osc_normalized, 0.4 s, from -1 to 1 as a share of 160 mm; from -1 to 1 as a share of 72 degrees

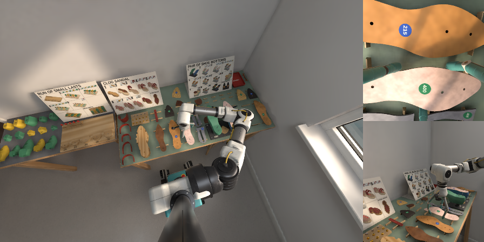R 417 -160 838, 12 -8 -99, 88 -44 15, 89, tips 0 -50 200, 45 25 200, -45 26 200. Base. Camera 54 -25 1879, 39 -12 -91, -29 -96 0

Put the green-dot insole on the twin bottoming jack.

[0.037, -0.141, 0.440, 0.000, 0.000, 0.000, 0.02, 0.000, 0.000, 0.000, 0.000, 0.000, 0.000, 0.000, 0.000, 0.000, 0.000, 0.000, 0.000]
